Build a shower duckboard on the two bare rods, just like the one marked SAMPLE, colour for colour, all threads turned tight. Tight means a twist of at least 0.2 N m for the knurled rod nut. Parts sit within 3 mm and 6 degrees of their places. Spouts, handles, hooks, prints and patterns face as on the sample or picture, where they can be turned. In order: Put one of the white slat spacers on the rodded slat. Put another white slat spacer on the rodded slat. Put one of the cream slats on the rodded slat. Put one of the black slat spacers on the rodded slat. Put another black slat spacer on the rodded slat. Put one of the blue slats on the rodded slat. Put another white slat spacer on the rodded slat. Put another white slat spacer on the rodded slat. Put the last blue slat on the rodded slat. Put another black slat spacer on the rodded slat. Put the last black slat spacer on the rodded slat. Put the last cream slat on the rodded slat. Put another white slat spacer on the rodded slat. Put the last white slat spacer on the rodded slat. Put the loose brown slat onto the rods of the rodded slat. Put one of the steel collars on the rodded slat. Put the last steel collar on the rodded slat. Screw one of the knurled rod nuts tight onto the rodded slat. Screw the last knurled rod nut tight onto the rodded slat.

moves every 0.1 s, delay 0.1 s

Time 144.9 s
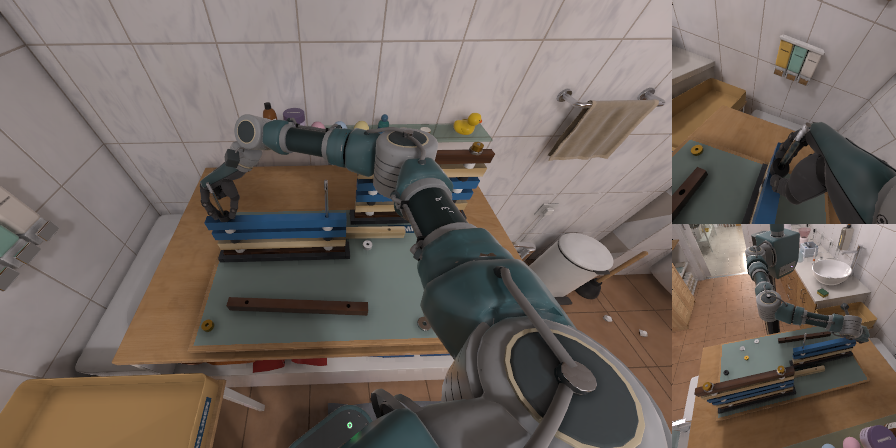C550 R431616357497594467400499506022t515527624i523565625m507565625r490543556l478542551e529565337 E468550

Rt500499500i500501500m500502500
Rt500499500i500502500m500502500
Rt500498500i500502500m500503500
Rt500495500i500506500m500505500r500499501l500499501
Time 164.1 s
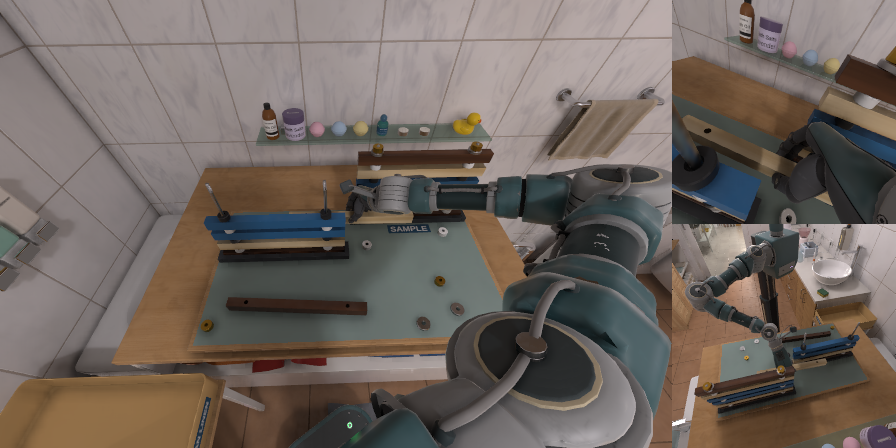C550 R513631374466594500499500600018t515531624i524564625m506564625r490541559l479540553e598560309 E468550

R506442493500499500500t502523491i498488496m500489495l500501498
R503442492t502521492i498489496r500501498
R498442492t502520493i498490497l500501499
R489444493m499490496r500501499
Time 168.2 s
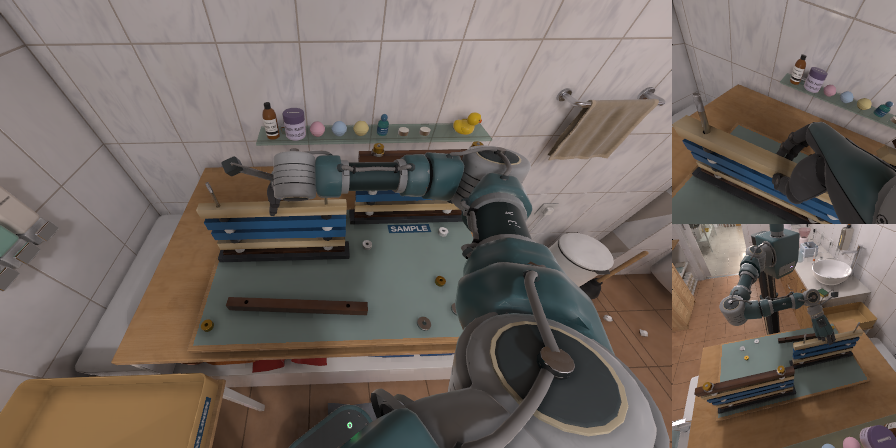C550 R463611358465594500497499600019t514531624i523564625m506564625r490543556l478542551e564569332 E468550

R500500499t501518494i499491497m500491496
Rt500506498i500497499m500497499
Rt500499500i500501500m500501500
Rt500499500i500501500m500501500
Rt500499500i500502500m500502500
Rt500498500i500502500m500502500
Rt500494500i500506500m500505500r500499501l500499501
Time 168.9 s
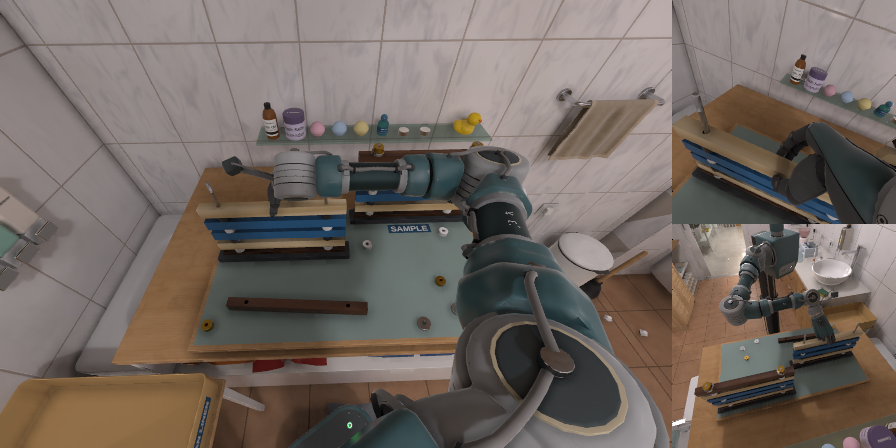C550 R463611358465594500497499600024t514528624i523567625m506567625r490543556l478542551e564569332 E468550

Rt501491500i500507500m500507500r500497503l500499504
Rr500498506l500499503
R499499498l501499505
Rr500500503l501499504
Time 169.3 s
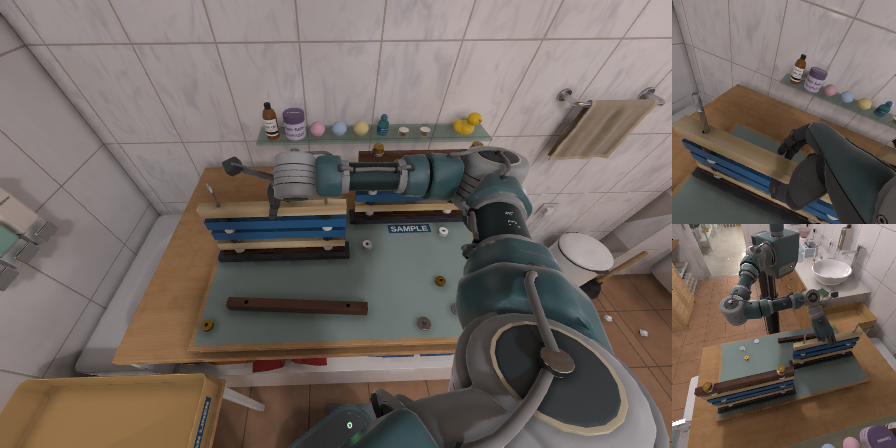C550 R463611358466594500497499600039t515520624i523574625m506574625r490540561l478540555e564569332 E468550

Ri501500500r500500502l501499504
R500497499r500500502l500500502
R504483499500499500500r500500502e508490499
R510468501500497500500r500500502l500500501e512481498
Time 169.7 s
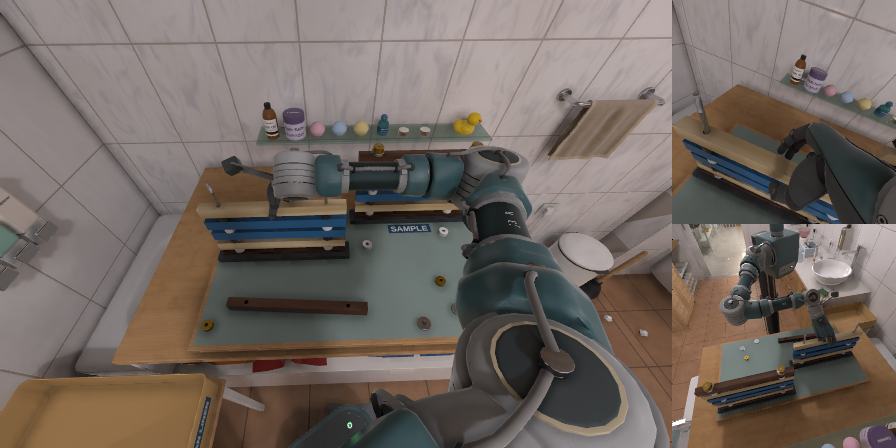C550 R464609358466594500496499600040t515519624i524574625m506574625r490540564l478539559e564568332 E468550

R520456504501493500500r500500502
R530455505500489500500
R538456507500487500500
R543462509500485500500
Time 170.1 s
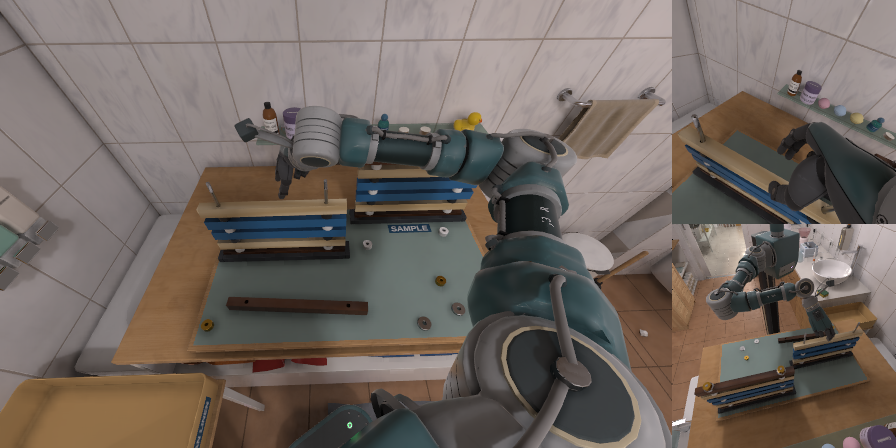C550 R475591360466594495483499599040t515519624i524574625m506574625r490540566l479539560e577559327 E468550

R548472509500484500500
R552483508500483500500
R554500506500484499500
R552516505500485499500
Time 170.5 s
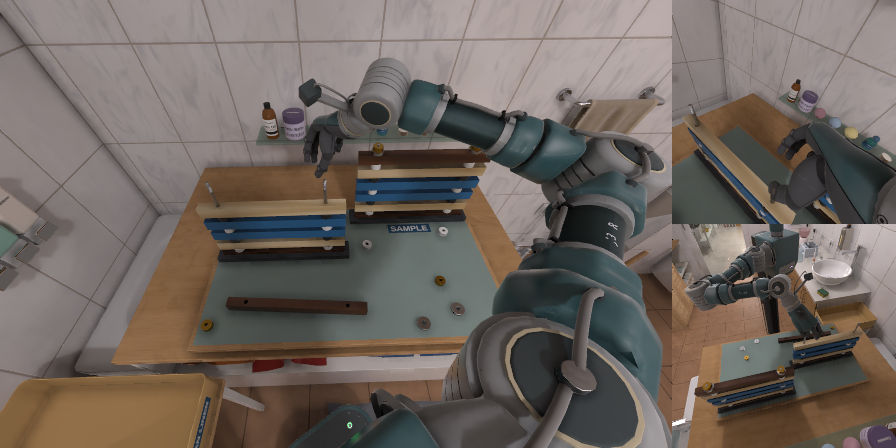C550 R495584364468594487461499592040t515519624i524574625m506574625r490540566l479539560e594555314 E468550

R546532502500486499500
R540541501500487500500
R534547500500488499500
R528551500501489499500
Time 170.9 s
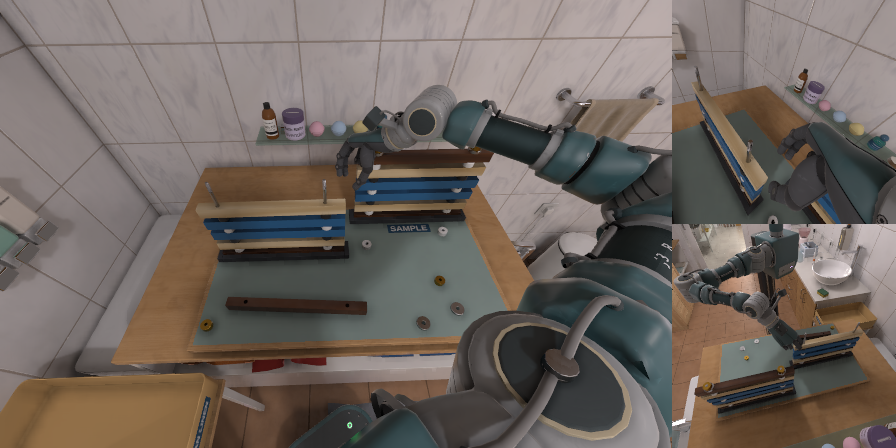C550 R512599365471594481445500583040t515519624i524574625m506574625r490540566l479539560e604553302 E468550

R522554499501489499500
R518556499500489499500
R514557498500489499500
R511557498500490500500
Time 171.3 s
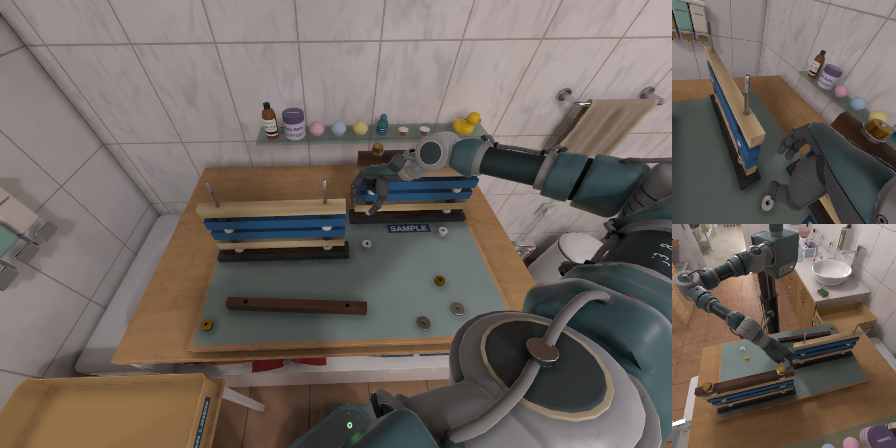C550 R520622365475594477432500574040t515519624i524574625m506574625r490540566l479539560e604555302 E468550

R510557498501490500500
R509554498501491499500
R507544498501493499500e488512515
R504531498500495499500
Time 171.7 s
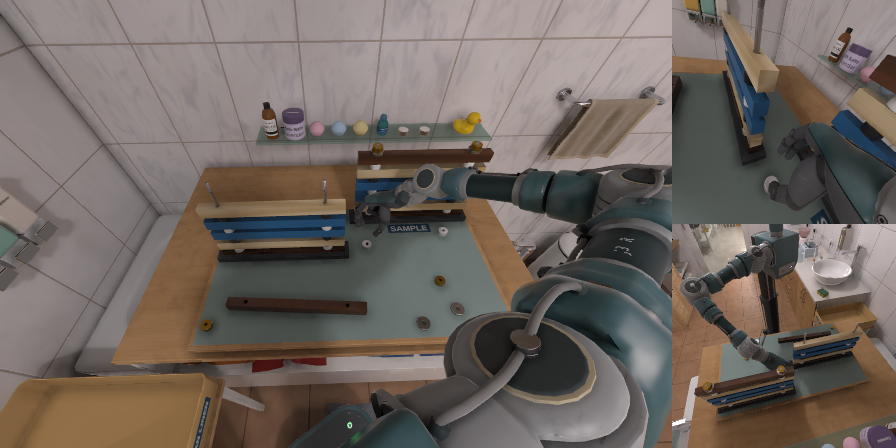C550 R524644365478594474424500565040t515519624i524574625m506574625r490540566l479539560e599560307 E468550

R502515499
hold
R500499498
hold
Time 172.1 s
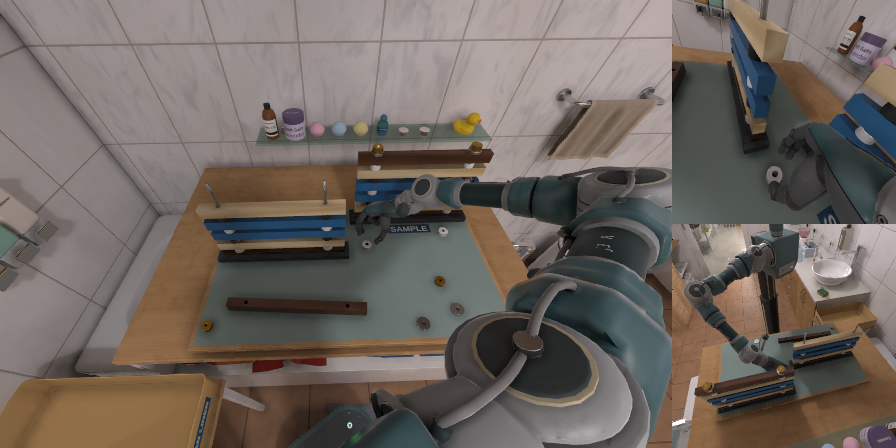C550 R525648365478594473423500563040t515519624i524574625m506574625r490540566l479539560e598562309 E468550

hold
hold
R498512499
R498523498
R498527498
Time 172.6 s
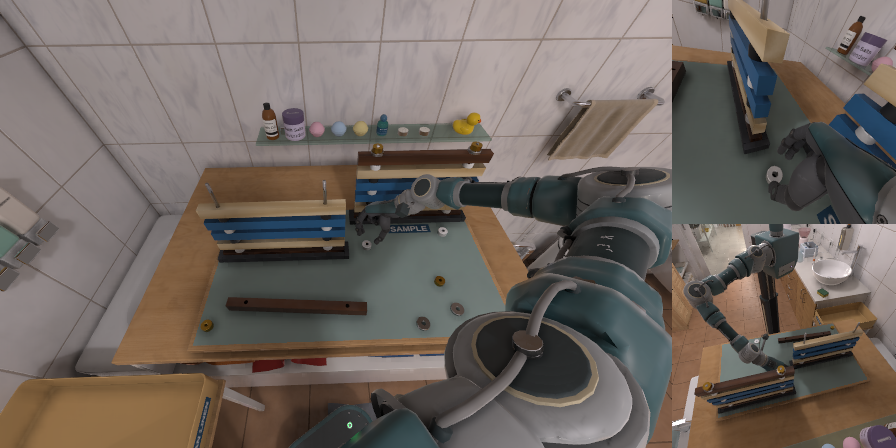C550 R525652365479594473423500563040t515519624i524574625m506574625r490540566l479539560e596564311 E468550

R499520499
R499510498
hold
R500500498
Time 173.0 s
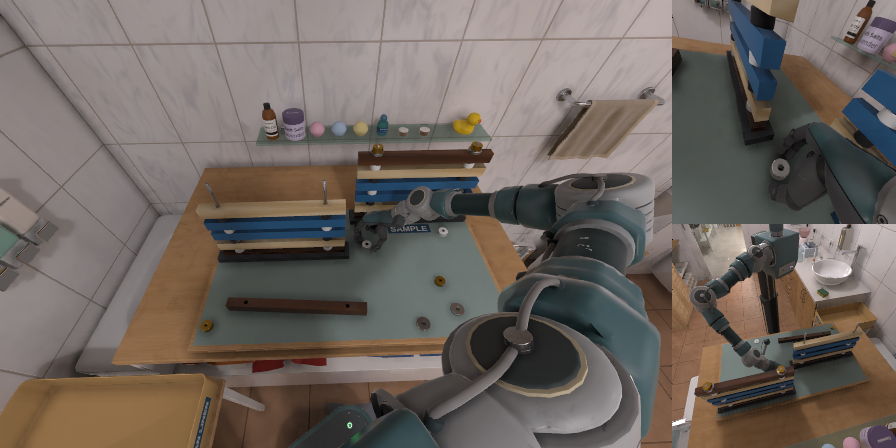C550 R524658365478594474423500563039t515519624i524574625m506574625r490540566l479539560e595566311 E468550

hold
Rt500502500i500498500m500498500
Rt500507500i500492500m500492500
Rt500502500i499499500m500499500
Rt501515497i499494499m500493498r500500498l500500498
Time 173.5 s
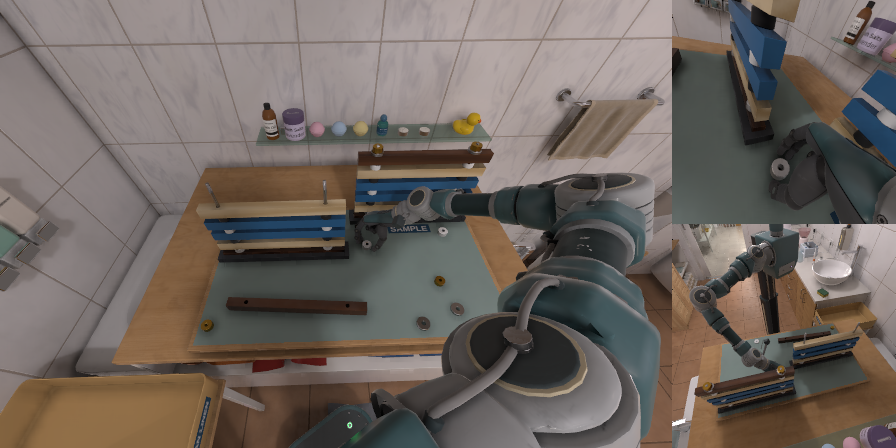C550 R524658365478594474423500563031t515523624i524569625m506570625r490540566l479539560e595566312 E468550

Rt503528491i498487496m499487495r500500497
Rt504536485i498481494m499482493r500500497l501500497
R499496499t502523491i498486496m500488496r500500497
R499482499t502520493m500489497r500500497l501501498
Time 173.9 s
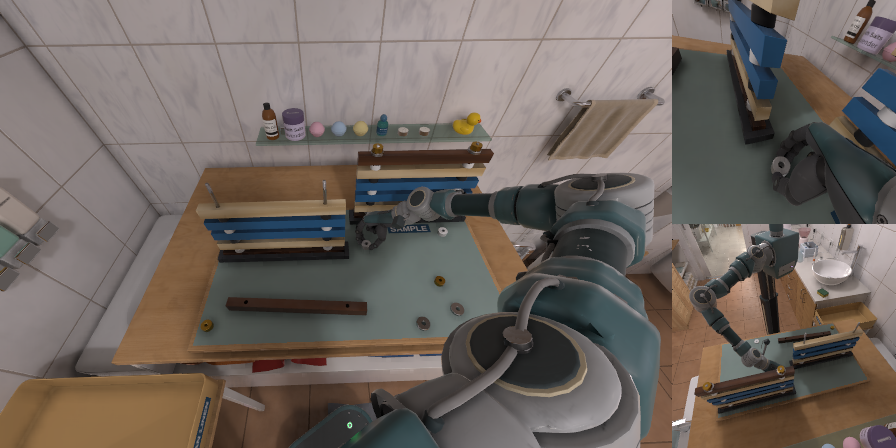C550 R524659365478594474423500563020t516532622i523567625m506566623r490540563l479539557e595566311 E468550

R499464499r500500497l501501498
R498449499i499486496r500500497l500500498
R497442498i499487497m500490496l500500498
R496440498t501519494i499488497r500501497l500500498
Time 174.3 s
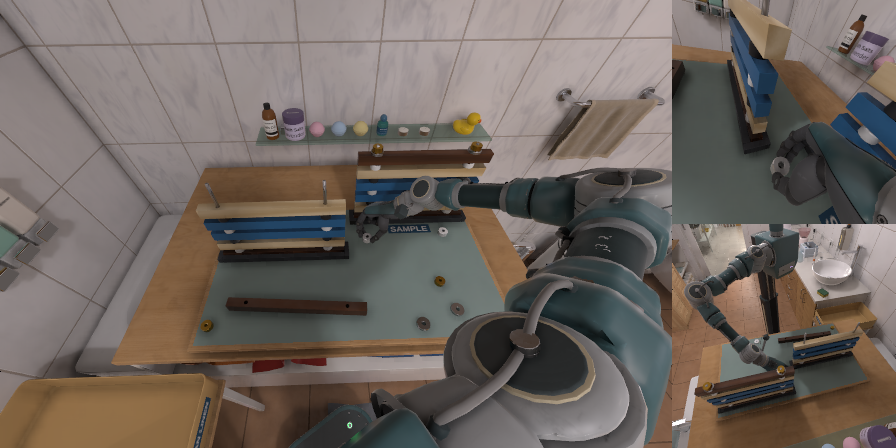C550 R524644365479594474423500563020t516531623i523567625m506566624r491540559l479540554e600559307 E468550

R495439499
R492440500500499501500t502524492i498485496m500487496l500501498
R487441501
R479445502t502523492i498486496r499501499
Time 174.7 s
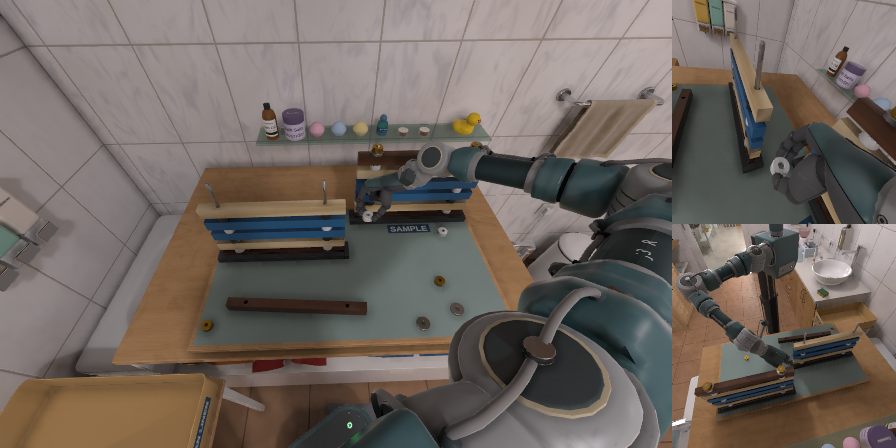C550 R522619365478594474422500563020t515531623i524566625m506566625r491541557l479541552e603555303 E468550

R470448504t502520494i499488497m499490496l500501499
R461455506t502516495i499490497m499492497r499502499
R455461508t502513496i499492498m500493497e477503528
R450468508t501511497i499493498m500494498e472501531
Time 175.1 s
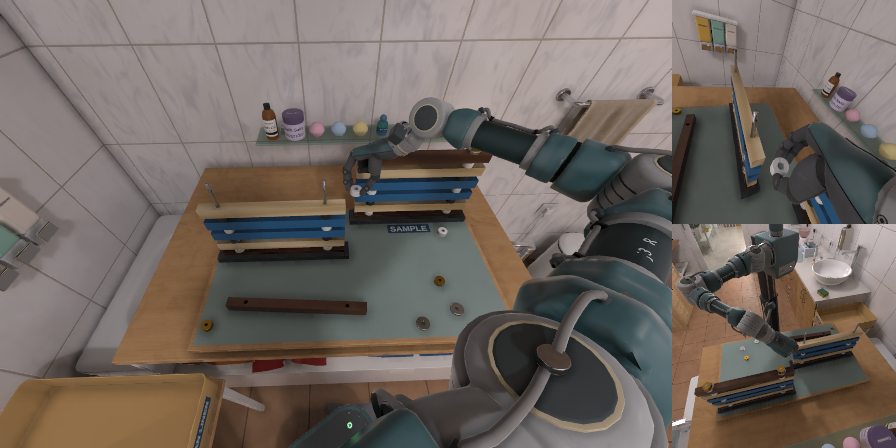C550 R509600367479594474422500563020t515530624i524566625m506565625r490542556l478542551e596556311 E468550

R447472508t501509497i499494498m500495498
R445477508
R444480507
R443482504t502515496i499492498m500494498
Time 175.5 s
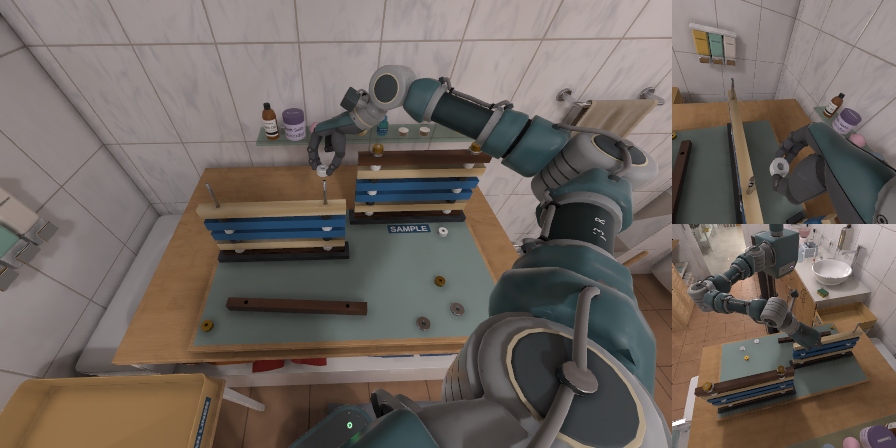C550 R488589371479594473422500563021t515529624i524566625m506565625r490543556l478542551e581556324 E468550

R442484500t502519494i498490497m500492497
R442486496t502520494
R442489493i498489497m500491497e456494519
R442492489e458493515
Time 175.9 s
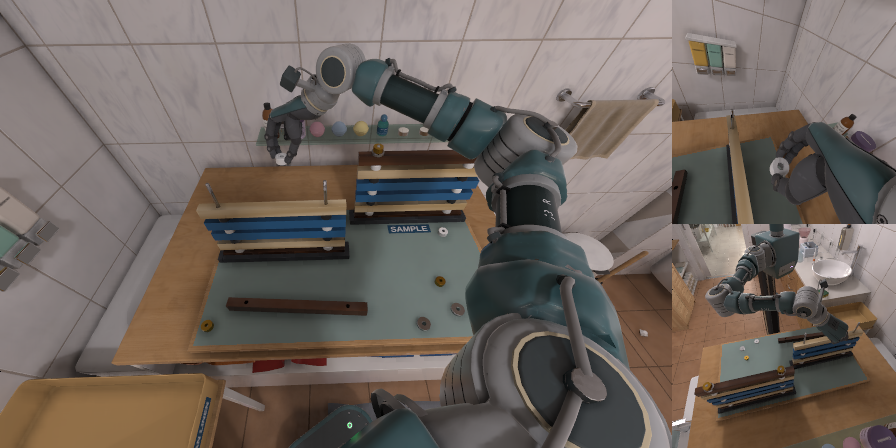C550 R465583372479594473422500563020t515530624i524566625m506565625r490543556l478542551e563555333 E468550

R442494484t502518495i499490498e456495513
R443498480500499501500t502516495m499492497e458497509
R447501480t502515496i499491498m499493497
R459506483t502512497i498492498m500494498
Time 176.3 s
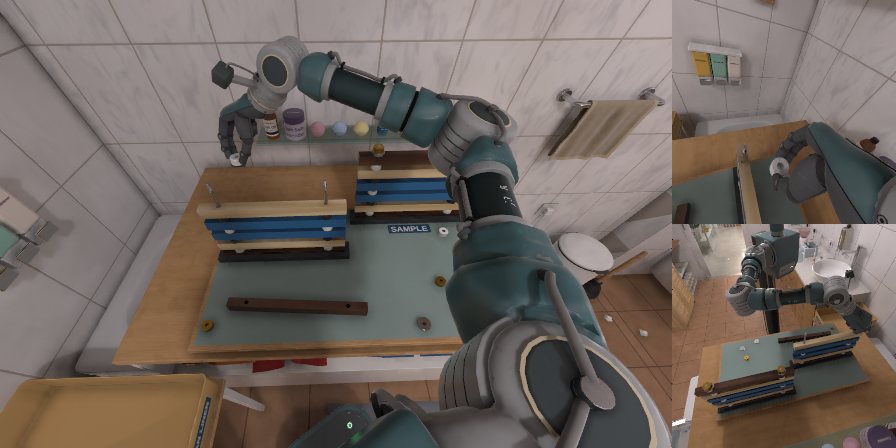C550 R442582366479594473422500562020t515530624i524566626m506565625r490543556l478542551e546553338 E468550

R472509488t502510497i498493498m500495498
R487507493t501509497i499494498m500496498
Rt501508498i499495498m500497499
R500500498t501510498
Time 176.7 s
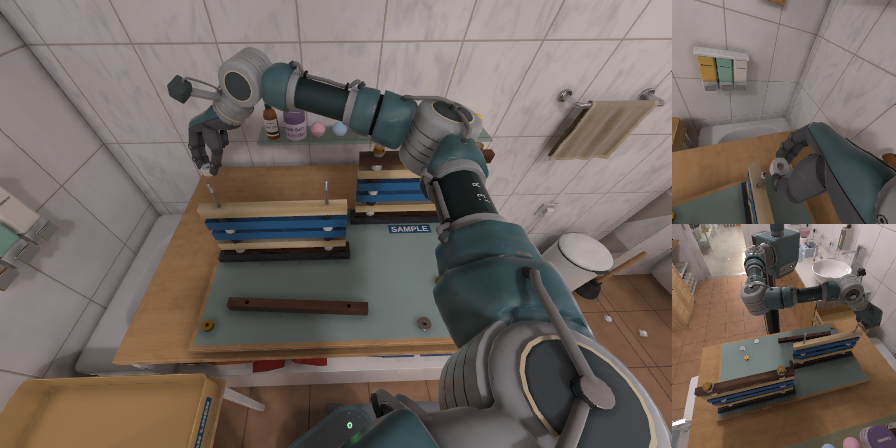C550 R432584362479594473422500562021t516529624i524566625m506565625r490543556l478542551e540554338 E468550

Rt502514496i499492498m500495498
Rt502517495i499491498m500493497
hold
Rt501515496
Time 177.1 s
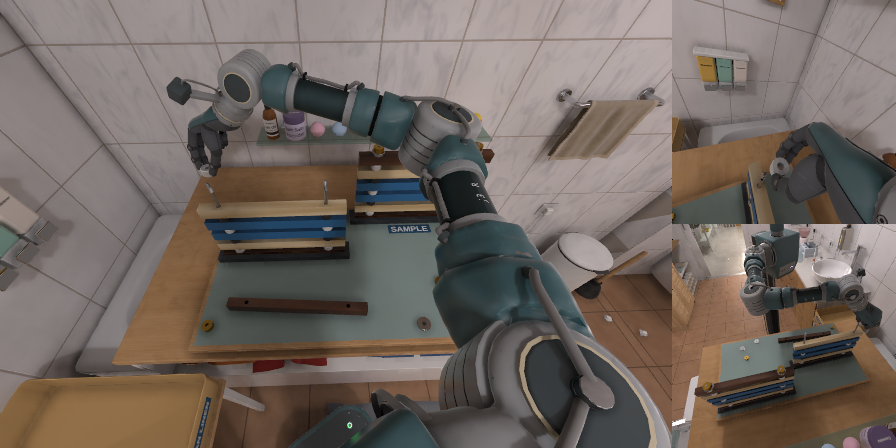C550 R432585362478594473422500562020t516530624i524566625m506565625r490543556l478542551e540554338 E468550

Rt501514496i499492498m500494498
hold
R499499498t501512496m500495498
Rt501511497i499493498
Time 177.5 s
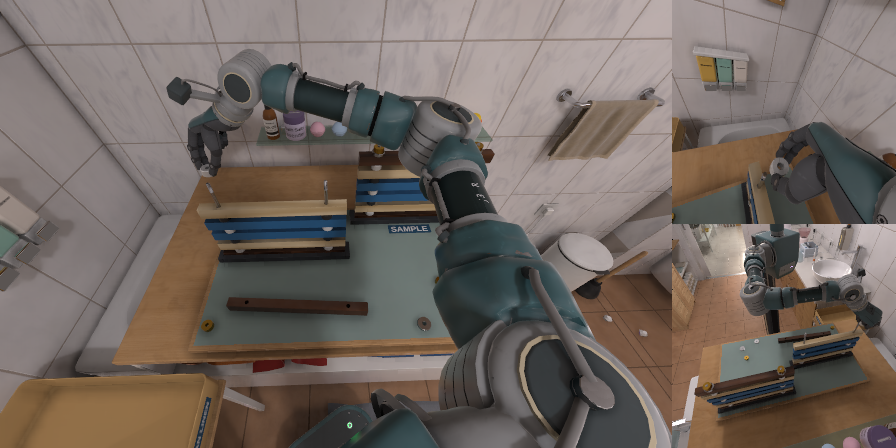C550 R432585362478594473422500562021t516530624i524566626m507565625r490543556l478542551e540554338 E468550

hold
R500500495t501512497
R499501488501500499500t501513496
R498502485
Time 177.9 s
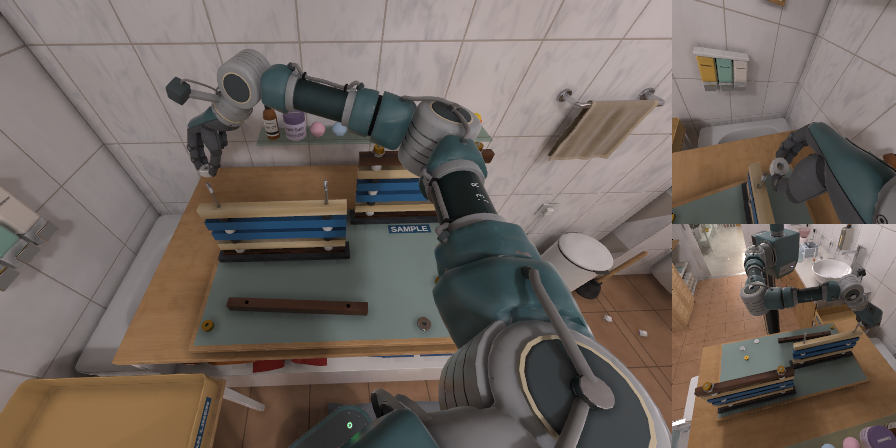C550 R432585361479594473422500562021t516529624i524566625m507565625r490543556l478542551e540554338 E468550

R497501486501500499500
R498502491t502513496i499492498
R499502495t502514496m499494498
R500504497
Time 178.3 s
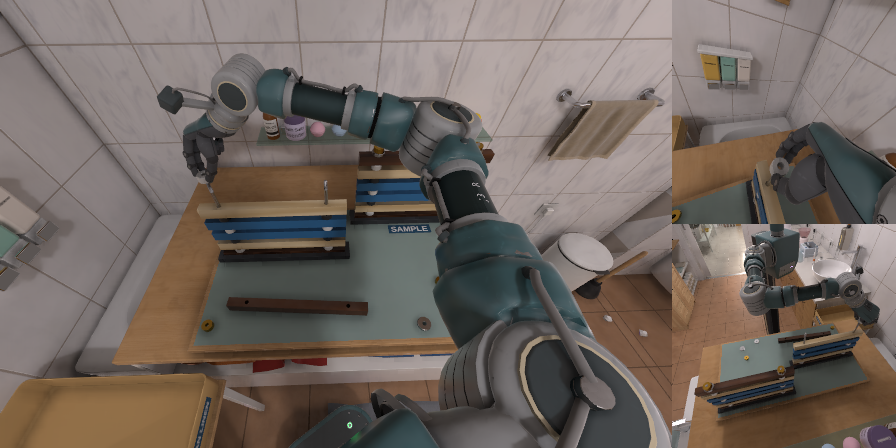C550 R431586357480595474422500562021t516530624i524566625m507565625r490543556l478542551e540554338 E468550

R500504498
R500507498
R500509498
R500515498
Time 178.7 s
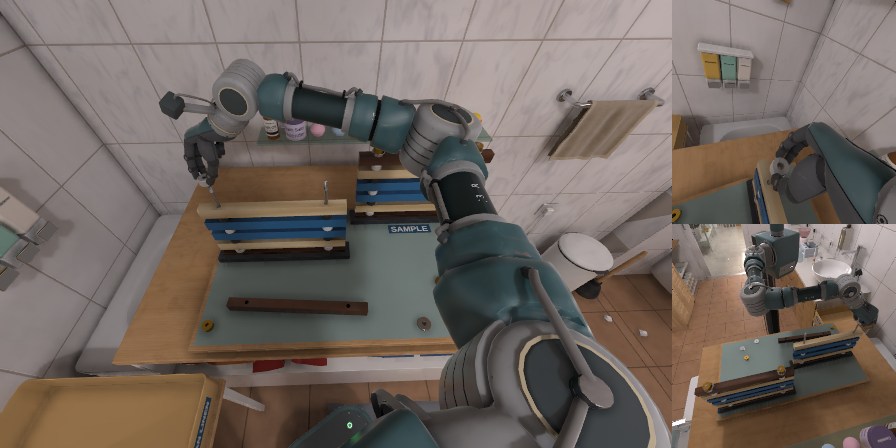C550 R431588357480595474422500562020t516530624i524566625m506565625r490543556l478542551e541555338 E468550

R500522498
R500529498e502512499
R499532499e502511499
R499528498
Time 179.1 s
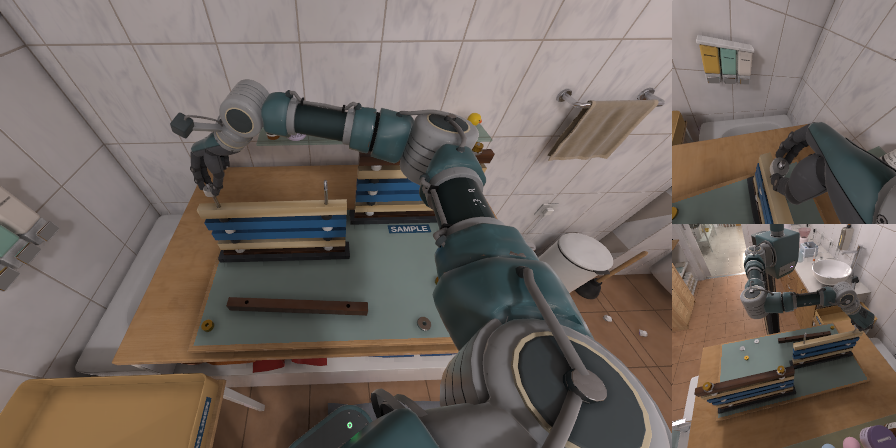C550 R431599357480594474422500562020t516530624i524566625m506565625r490543556l478542551e541560338 E468550

R500520498
R500510498
hold
hold
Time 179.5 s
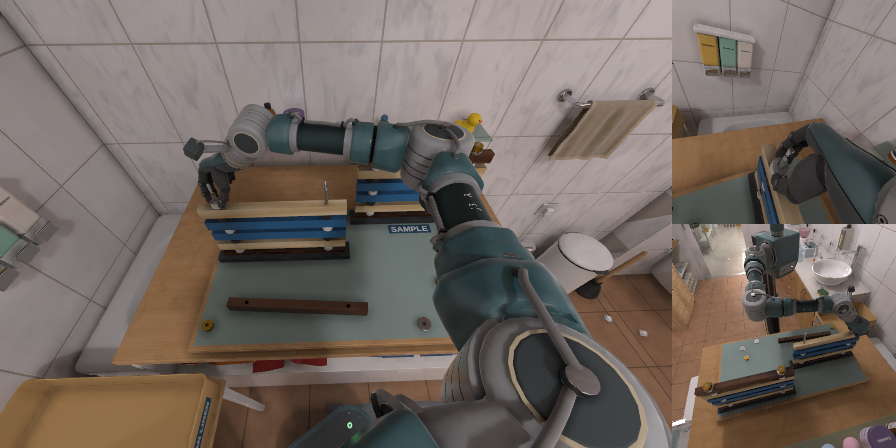C550 R431605357480594474422500562020t516530624i524566625m506565625r490543556l478542551e541562338 E468550

hold
Rt501507498i499496499m500497499
Rt500499500i500499500m500499500
Ri500501500m500501500
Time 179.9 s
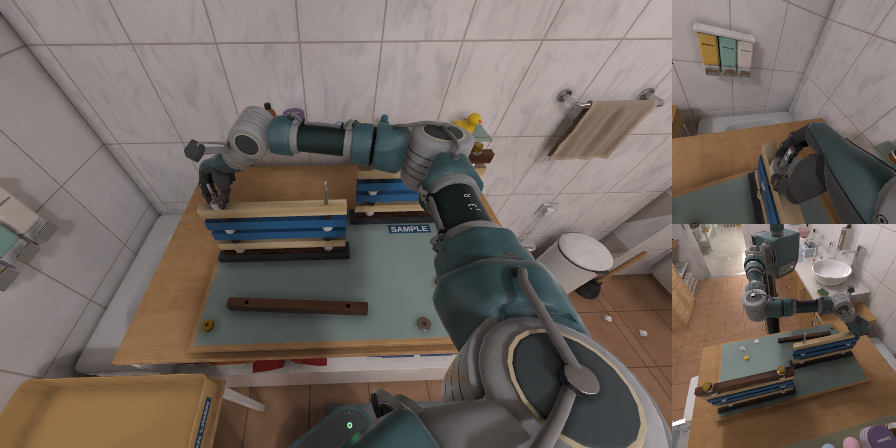C550 R431605357480594474422500562022t516529624i524566626m506565625r490543556l478542551e541562338 E468550

Rt500499500i500502500m500502500
Rt500499500i500503500m500503500
Rt500498500i500503500m500503500
Rt500493500i500506500m500507500r500499504l500499503
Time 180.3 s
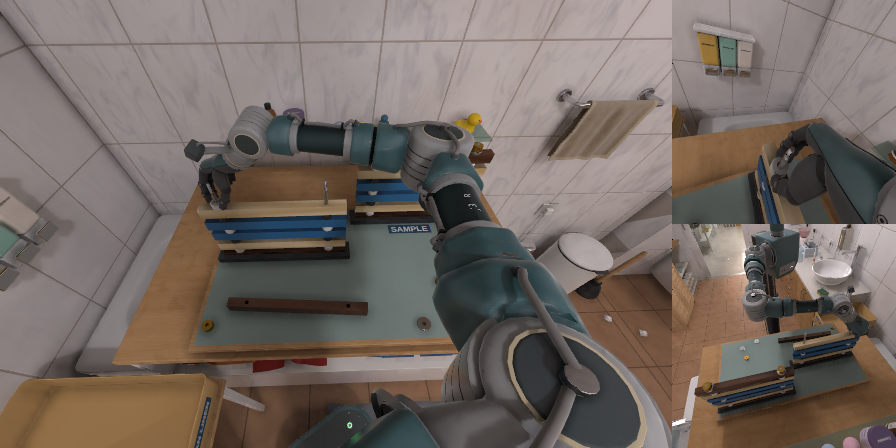C550 R431605357480594474422500562027t516527624i524570626m506568625r490543556l478542551e541562338 E468550

Rt500493500
Rr500498507l501498506
Rl500499503
Rr500500503l500500503
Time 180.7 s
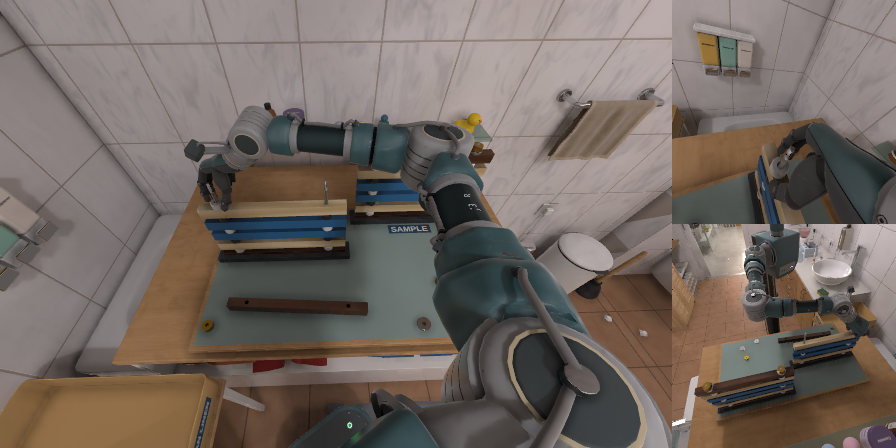C550 R431605357480594474422500562039t515520624i524574626m506574625r490541563l478540556e541562338 E468550

Rt500499501r500500502l500500502
R506496504r500500502
R516488514500502500500m501500500
R529481522500505500500r500500502l501500501
R540478525500507500500
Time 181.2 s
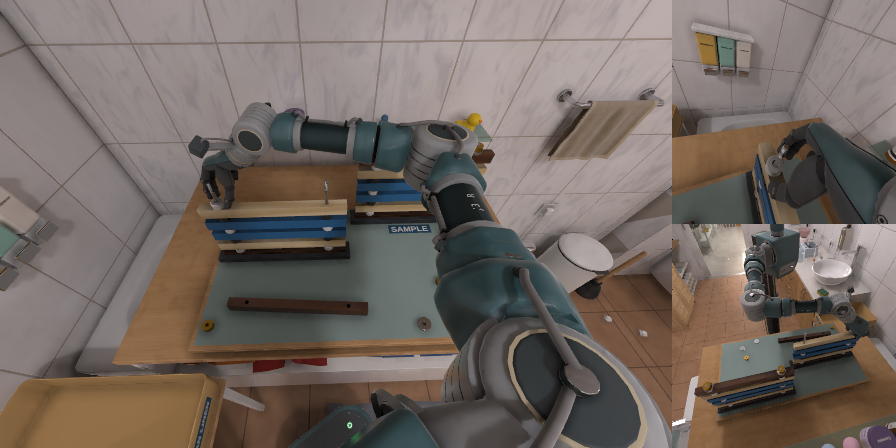C550 R435602361479594475423500564040t515519625i524574626m506574625r490541565l478540558e546561337 E468550

R548478523500509500500
R551479521500512500500l500499501e539490491
R553483517500514500500e542488488
R554487513500515500500
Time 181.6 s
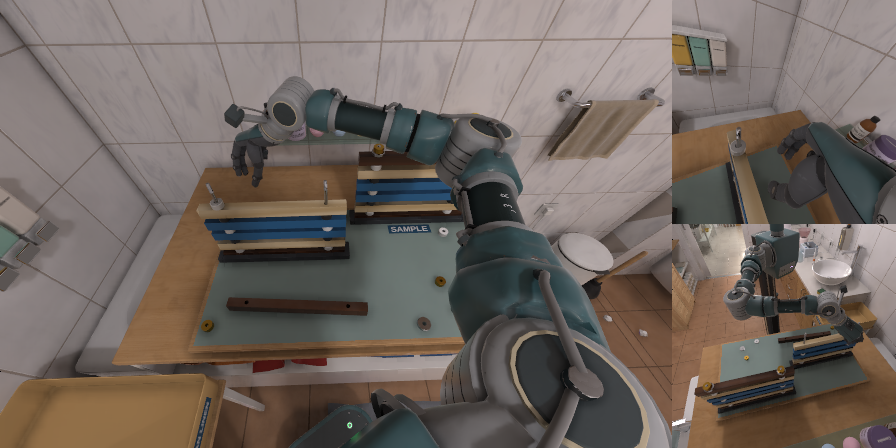C550 R454594371475594478433500574040t515519625i524574626m507574625r490541566l478539560e562557334 E468550

R557493509500516500500
R558496505500517500500
R559502501500518499500
R558505499500518499500
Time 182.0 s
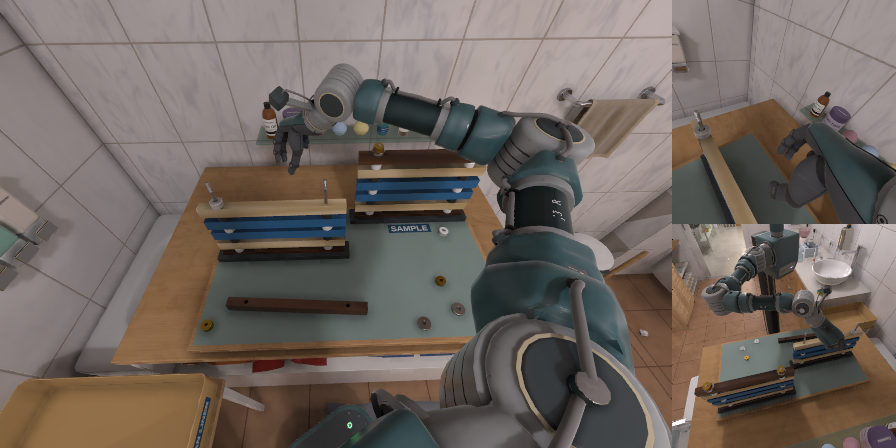C550 R478591375470594484452500588040t515519625i524574626m507574625r490541566l478539560e581555325 E468550

R557509497500518500500
R557511496500519500500
R557512494500519500500
R557513493500519500500
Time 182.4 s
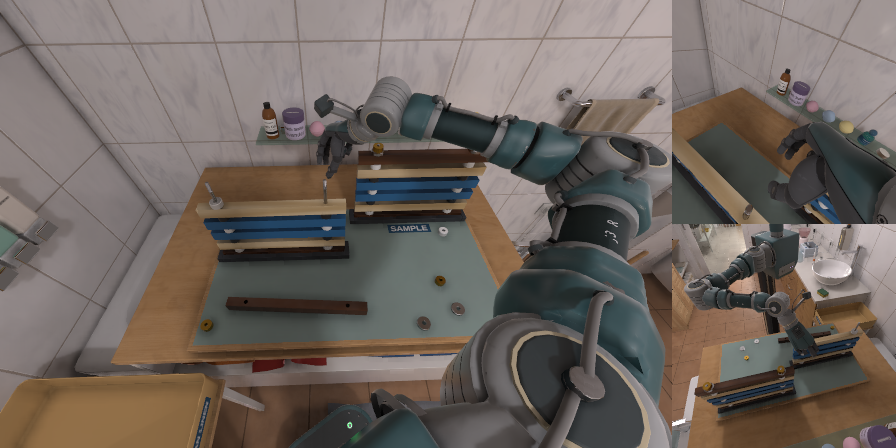C550 R501595375467594493477499597040t515519625i524574626m507574625r490541566l478539560e596555311 E468550

R556515492500518500500
R555516492500518500500
R555518493500518499500
R555519494500519499500
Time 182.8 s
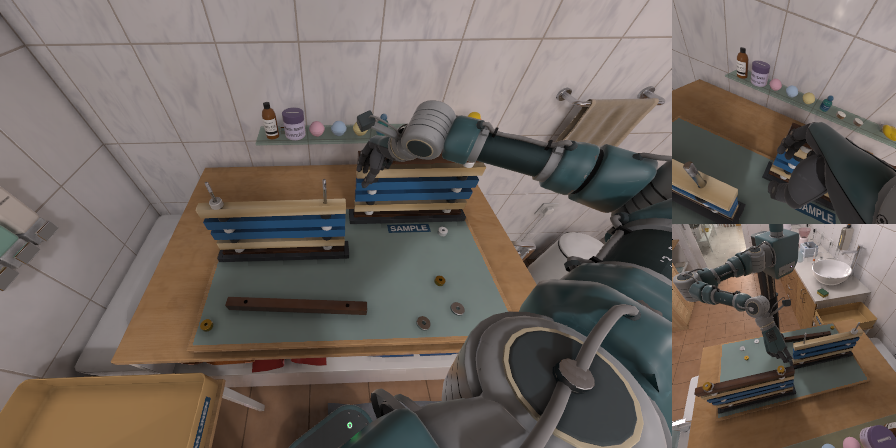C550 R524601373466594502503499600040t515519625i524574626m507574625r490541566l478539560e607552296 E468550

R554521494500518500500
R553523495500517500500
R552525497500516500500e510498476
R550528498500516500500
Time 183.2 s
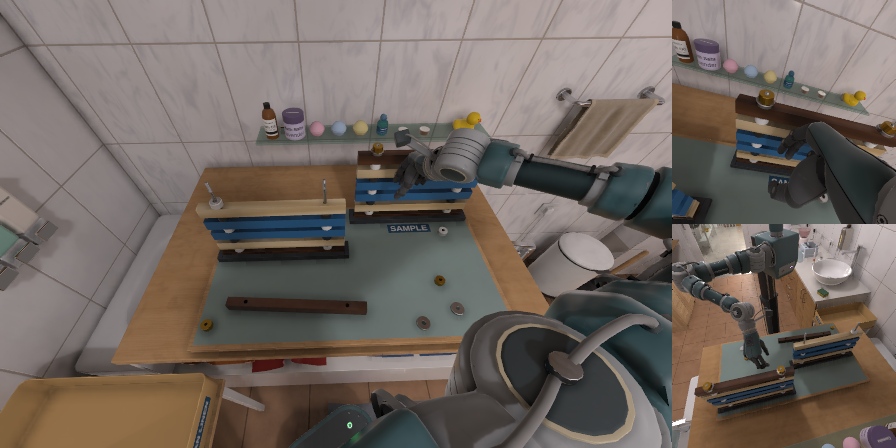C550 R546611372468594510528499596040t515519625i524574626m507574625r490541566l478539560e613550284 E468550

R548531500500516500500
R546535502499514500500
R544537505500513500500
R541540506500512499500
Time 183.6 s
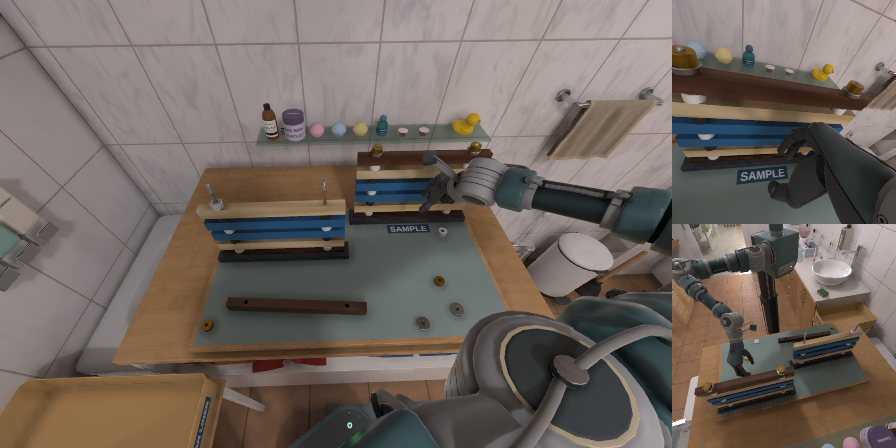C550 R566625373470594516548500588040t515519625i524574626m507574625r490541566l478539560e614550281 E468550

R538541506500511499500
R537542506500510500500
R531538505500509500500
R522530504500507499500
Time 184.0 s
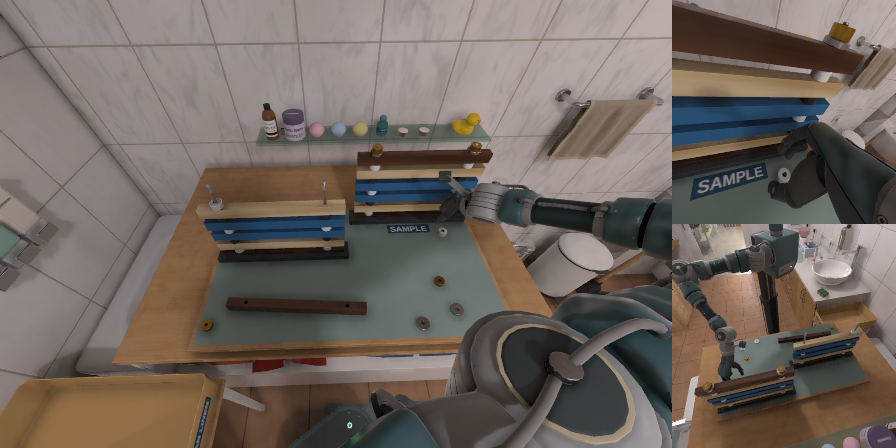C550 R582642376473594521561500579040t515519625i524574626m507574625r490541566l478539560e612552286 E468550

R511519502
R504508500
hold
hold
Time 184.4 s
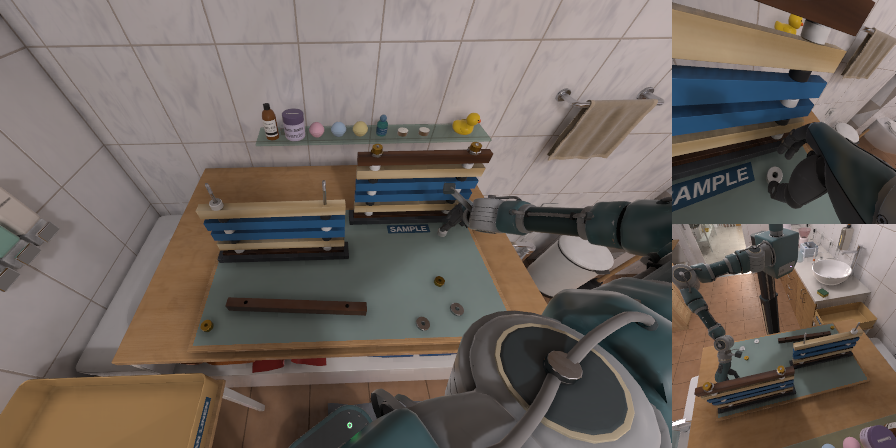C550 R587649377474594522564500577040t515519625i524574626m507574625r490541566l478539560e611553288 E468550

hold
hold
R499499500
hold
hold
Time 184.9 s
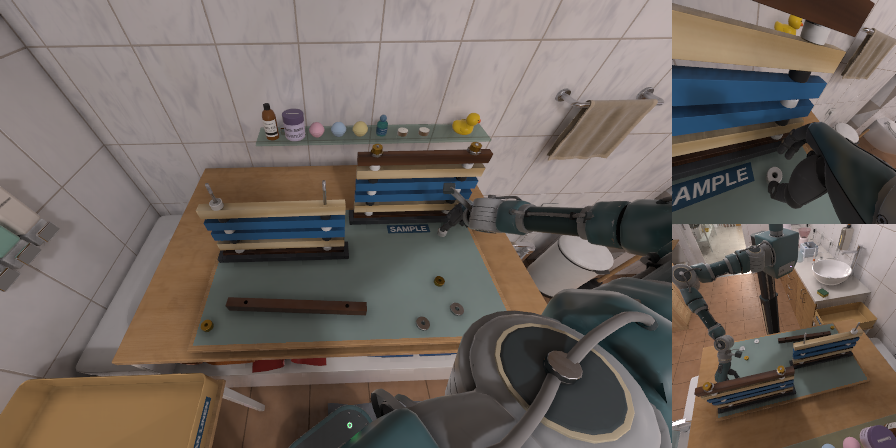C550 R587649378475594522564500576040t515519625i524574626m507574625r490541566l478539560e611553289 E468550

hold
R499512498
R499525498
R499528498
R499520499
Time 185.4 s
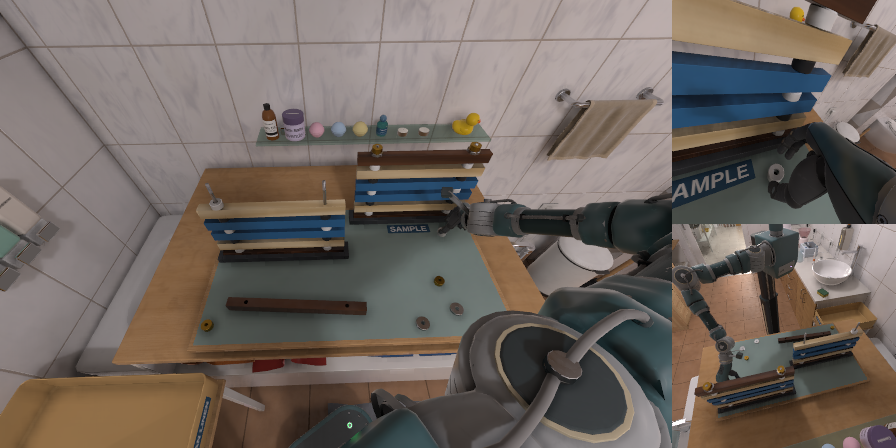C550 R587655378475594522564500576040t515519625i524574626m507574625r490541566l478539560e609555294 E468550

R499510498
R500503498
hold
hold
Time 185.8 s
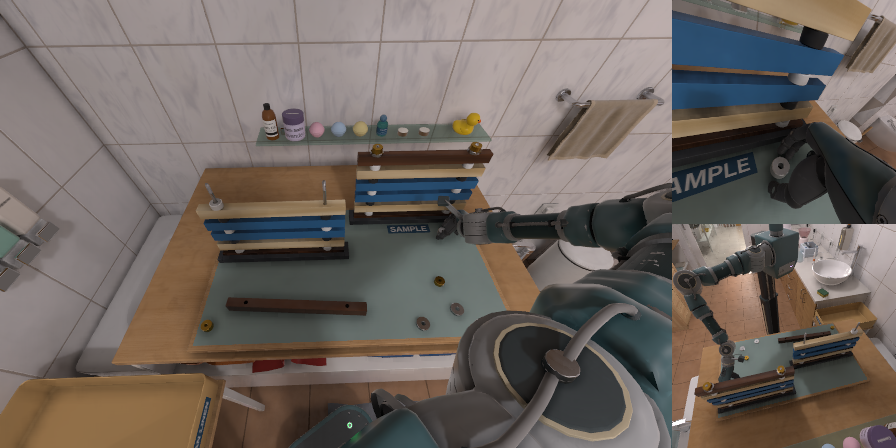C550 R587659378475594522565499576040t515519625i524574626m507574625r490541566l478539560e608555295 E468550

Rt500504500i500496500m499498501
Rt500506500i500494500m499492501
Rt499506500i500494500m500493501
Rt499506500i500494500m500494500
